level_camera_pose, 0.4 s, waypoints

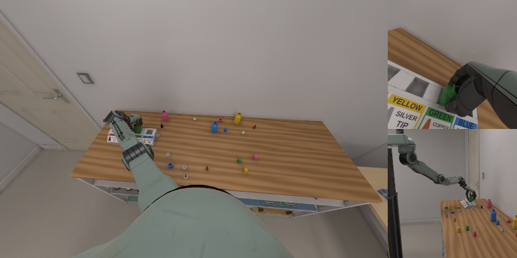R -432 740 630, -1 100 1, 24 -1 97, 37, tips 15 26 148, 31 81 149, 8 83 150, -13 52 68. Base. Head 5 50. Camera 818, 0 77 64, 100 0 0
R392685407499600501524499597037t500500500i500500500m500500500r500500500 B500500500 E500500

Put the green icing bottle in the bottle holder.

R393692407500600500526500597022t508538488i498482495m499481493 E501500
